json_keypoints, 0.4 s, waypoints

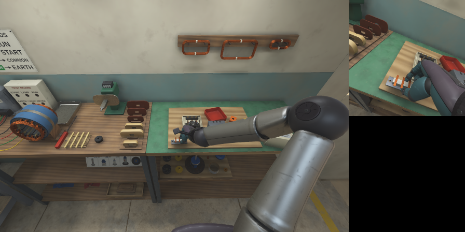R 546 151 59, 5 33 -94, 100 3 6, 3, tips 14 33 124, 16 58 126, 6 45 63, -10 43 56, -22 42 51. Camera 25 158 731, 72 4 -69, 6 -100 0
{"arm": {"points": [540.0, 111.2, 172.3, 534.3, 150.8, 58.5, 557.4, 151.4, 59.9], "thumb": [14.2, 33.2, 124.1], "index": [15.9, 57.8, 125.5], "middle": [6.4, 45.1, 63.0], "ring": [-10.0, 42.8, 56.0], "little": [-22.1, 41.7, 51.0]}}

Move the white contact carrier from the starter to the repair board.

{"arm": {"points": [541.9, 111.2, 157.8, 537.4, 151.8, 44.5, 557.4, 151.9, 45.6], "thumb": [17.2, 44.2, 121.1], "index": [17.8, 46.0, 121.5], "middle": [6.4, 45.1, 62.8], "ring": [-10.2, 43.2, 56.4], "little": [-21.4, 41.9, 51.8]}}
